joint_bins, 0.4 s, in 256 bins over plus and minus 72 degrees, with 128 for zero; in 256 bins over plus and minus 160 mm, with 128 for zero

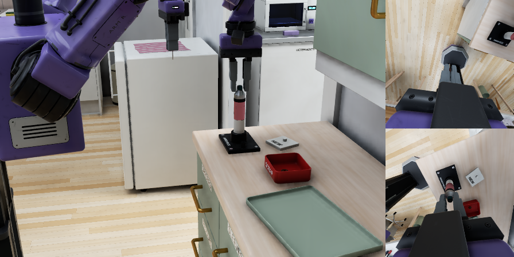R joints 141 12 43 89 -11 -83 -6, 508 -70 155, 1 0 -100, 96 -27 1, 20. L joints 152 41 53 114 -15 -101 87, 401 158 217, 0 0 -100, 0 -100 0, 5. Torso joints 776. Base. Camera 90 -1077 467, 26 89 -36, 96 -29 -2

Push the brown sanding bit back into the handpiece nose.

128 128 129 128 128 127 129 71 128 128 128 129 128 128 128 0 129 128 128 128
